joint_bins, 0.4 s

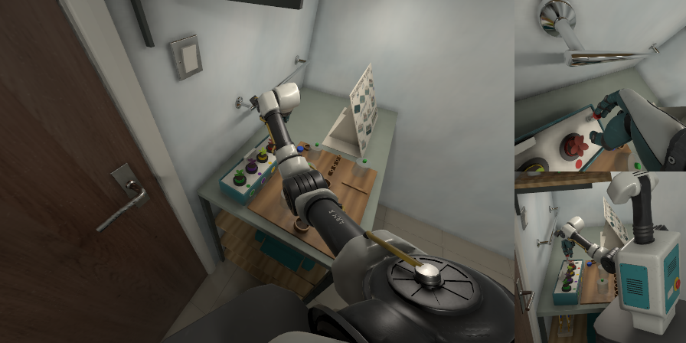R joints 52 18 61 1 -77 19, 651 -437 131, -1 1 -100, 87 -49 -2, 33, tips 14 22 125, 23 70 126, 6 71 125, -10 40 66, -22 39 60. Torso joints 324. Base. Head -28 45. Camera 86 -40 623, 59 -33 -74, -47 -88 2

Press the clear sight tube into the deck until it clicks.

136 128 115 124 142 127 97 128 128 128 128 125 127 128 126 127 128 128 128 128 128 128 128 128 128 128 128 128
